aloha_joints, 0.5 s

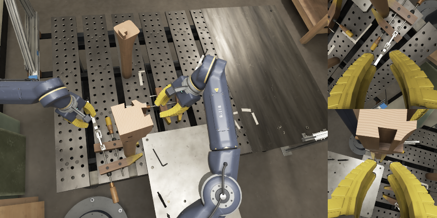R joints 108 21 -97 51 -92 136 -146, 657 -128 481, -40 41 -82, 72 70 0, 25. L joints 89 43 -76 113 -119 104 -60, 551 148 325, 10 -26 -96, -98 12 -13, 30. Camera 343 -154 1198, 41 3 -91, 37 -92 14
[1.552, 0.746, -1.323, 1.975, -2.069, 1.824, -1.044, 0.27, 1.893, 0.366, -1.692, 0.888, -1.606, 2.371, -2.556, 0.23]

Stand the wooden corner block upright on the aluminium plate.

[1.569, 0.698, -1.157, 2.099, -2.095, 1.844, -0.511, 0.25, 1.893, 0.366, -1.692, 0.888, -1.607, 2.371, -2.556, 0.21]
